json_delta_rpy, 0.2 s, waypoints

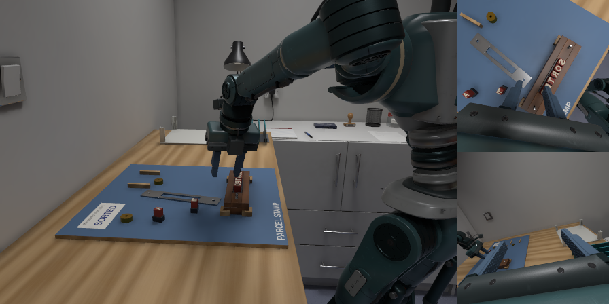R 400 -3 318, 49 87 -7, 87 -49 -4, 110. L 205 455 90, 33 -3 -94, -29 -95 -8, 42. Base. Camera -451 830 363, 83 -48 -29, -50 -87 1

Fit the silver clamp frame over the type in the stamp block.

{"right": {"position": {"x": -0.1, "y": 0.2, "z": -0.2}}, "left": {"position": {"x": 9.1, "y": 10.0, "z": 3.1}, "rotation": {"roll": 4.1, "pitch": 1.4, "yaw": 8.6}, "grip": 0.44}, "base": {"forward": 0.0, "left": -0.2, "turn_left": 0.0}}
